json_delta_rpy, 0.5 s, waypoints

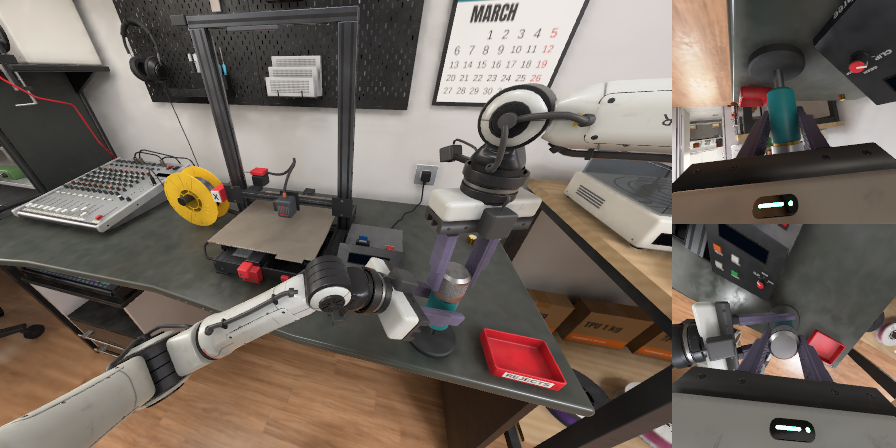R 468 -113 902, 0 0 -100, 32 -95 0, 50. L 472 -122 830, 40 -78 -48, 89 45 0, 47. Base. Camera 157 20 1200, 81 19 -55, 22 -97 0

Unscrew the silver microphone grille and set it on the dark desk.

{"right": {"position": {"x": -0.4, "y": -0.1, "z": 0.0}, "rotation": {"roll": 0.0, "pitch": 0.0, "yaw": 63.1}, "grip": 0.29}, "left": {"position": {"x": 0.2, "y": 0.4, "z": 0.6}, "rotation": {"roll": -0.1, "pitch": 0.3, "yaw": 0.1}, "grip": 0.27}, "base": {"forward": -0.6, "left": 0.0, "turn_left": 0.0}}
